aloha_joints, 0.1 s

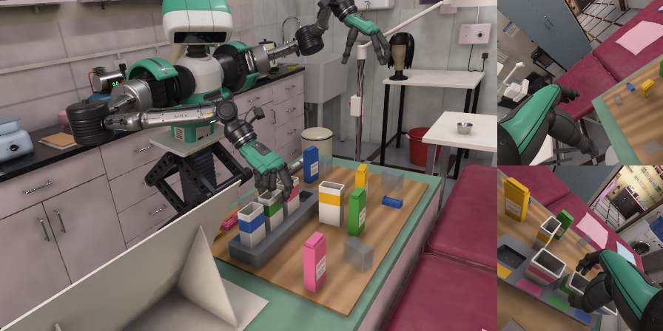R joints 96 73 -88 113 62 -63 47, 545 -287 124, 0 -2 -100, 100 1 0, 46, tips 15 16 124, 24 77 125, 7 77 125, -10 41 60, -22 40 55. L joints 116 42 -73 90 75 -92 45, 584 168 365, 1 -1 -100, -100 0 -1, 96, tips 15 12 123, 21 -106 124, 4 -106 125, -13 -107 122, -28 -104 102. Torso joints 211. Base. Camera 997 -918 546, -58 71 -40, 79 60 -9
[2.017, 0.732, -1.269, 1.562, 1.302, -1.611, 0.786, 1.00, 0.015, 0.012, 0.123, 0.021, -0.106, 0.124, 0.004, -0.106, 0.125, -0.013, -0.107, 0.122, -0.028, -0.104, 0.102, 1.681, 1.267, -1.531, 1.977, 1.086, -1.097, 0.812, 0.48, 0.015, 0.016, 0.124, 0.024, 0.077, 0.125, 0.007, 0.077, 0.125, -0.010, 0.041, 0.060, -0.022, 0.040, 0.055, 0.211, 0.000, 0.000, 0.000]

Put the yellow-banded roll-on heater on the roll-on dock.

[2.017, 0.733, -1.269, 1.563, 1.302, -1.611, 0.786, 1.00, 0.015, 0.012, 0.123, 0.021, -0.106, 0.124, 0.004, -0.106, 0.125, -0.013, -0.107, 0.122, -0.028, -0.104, 0.102, 1.707, 1.258, -1.506, 1.975, 1.110, -1.147, 0.815, 0.48, 0.015, 0.015, 0.124, 0.024, 0.078, 0.125, 0.007, 0.079, 0.125, -0.010, 0.041, 0.064, -0.021, 0.039, 0.058, 0.211, 0.000, 0.000, 0.000]
